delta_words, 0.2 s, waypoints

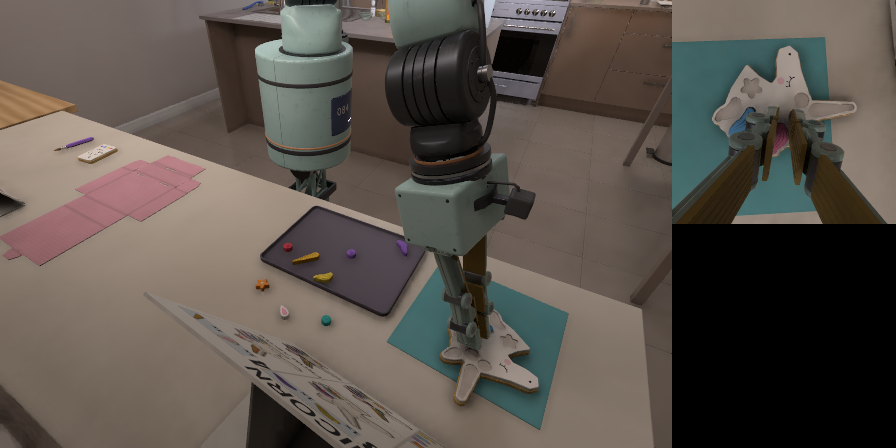R 194 436 311, 26 94 -23, -71 2 -70, 14. Camera 486, 0 62 78, 100 0 0

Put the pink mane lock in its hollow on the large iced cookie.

R down 5 tipaway 0 close 4
